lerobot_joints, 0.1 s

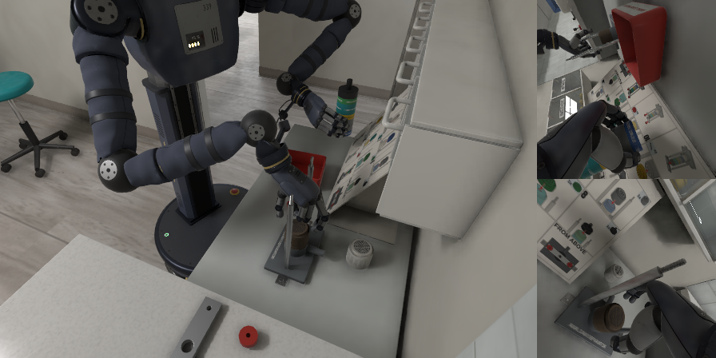R joints 39 23 -45 102 21 -82 21, 577 -107 118, 7 -18 -98, 92 38 -1, 68, tips 15 5 124, 23 88 125, 7 88 125, -10 40 66, -21 39 59. L joints 60 61 -124 134 -43 -86 38, 419 263 114, 74 58 -34, -62 78 -1, 49, tips 15 -14 125, 21 -78 125, 4 -78 126, -12 -77 122, -27 -76 109. Torso joints 683. Camera 865 -474 661, -53 51 -68, 69 72 0
{"right_j1.pos": 38.8, "right_j2.pos": 23.3, "right_j3.pos": -44.8, "right_j4.pos": 101.9, "right_j5.pos": 20.6, "right_j6.pos": -82.3, "right_j7.pos": 21.1, "right_grip.pos": 71, "right_thumb_x.pos": 15.1, "right_thumb_y.pos": 5.2, "right_thumb_z.pos": 124.2, "right_index_x.pos": 23.5, "right_index_y.pos": 88.1, "right_index_z.pos": 125.3, "right_middle_x.pos": 6.5, "right_middle_y.pos": 88.3, "right_middle_z.pos": 125.1, "right_ring_x.pos": -10.2, "right_ring_y.pos": 40.0, "right_ring_z.pos": 66.0, "right_little_x.pos": -21.3, "right_little_y.pos": 38.6, "right_little_z.pos": 59.4, "left_j1.pos": 60.3, "left_j2.pos": 60.6, "left_j3.pos": -124.3, "left_j4.pos": 133.8, "left_j5.pos": -43.0, "left_j6.pos": -85.6, "left_j7.pos": 38.4, "left_grip.pos": 51, "left_thumb_x.pos": 14.7, "left_thumb_y.pos": -13.7, "left_thumb_z.pos": 124.5, "left_index_x.pos": 20.7, "left_index_y.pos": -78.0, "left_index_z.pos": 125.2, "left_middle_x.pos": 4.0, "left_middle_y.pos": -78.0, "left_middle_z.pos": 125.5, "left_ring_x.pos": -12.4, "left_ring_y.pos": -77.4, "left_ring_z.pos": 121.6, "left_little_x.pos": -27.4, "left_little_y.pos": -76.4, "left_little_z.pos": 109.0, "t1.pos": 682.9}

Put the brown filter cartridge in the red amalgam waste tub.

{"right_j1.pos": 38.0, "right_j2.pos": 23.3, "right_j3.pos": -45.1, "right_j4.pos": 101.3, "right_j5.pos": 20.0, "right_j6.pos": -81.0, "right_j7.pos": 21.2, "right_grip.pos": 71, "right_thumb_x.pos": 15.2, "right_thumb_y.pos": 5.5, "right_thumb_z.pos": 124.2, "right_index_x.pos": 23.4, "right_index_y.pos": 88.1, "right_index_z.pos": 125.2, "right_middle_x.pos": 6.5, "right_middle_y.pos": 88.3, "right_middle_z.pos": 125.1, "right_ring_x.pos": -10.4, "right_ring_y.pos": 40.1, "right_ring_z.pos": 65.8, "right_little_x.pos": -20.9, "right_little_y.pos": 38.6, "right_little_z.pos": 59.3, "left_j1.pos": 60.3, "left_j2.pos": 60.6, "left_j3.pos": -124.3, "left_j4.pos": 133.9, "left_j5.pos": -43.0, "left_j6.pos": -85.7, "left_j7.pos": 38.3, "left_grip.pos": 36, "left_thumb_x.pos": 12.1, "left_thumb_y.pos": -44.8, "left_thumb_z.pos": 117.6, "left_index_x.pos": 20.2, "left_index_y.pos": -62.5, "left_index_z.pos": 122.4, "left_middle_x.pos": 4.7, "left_middle_y.pos": -69.5, "left_middle_z.pos": 123.2, "left_ring_x.pos": -11.9, "left_ring_y.pos": -73.6, "left_ring_z.pos": 121.0, "left_little_x.pos": -26.2, "left_little_y.pos": -73.8, "left_little_z.pos": 109.0, "t1.pos": 683.0}
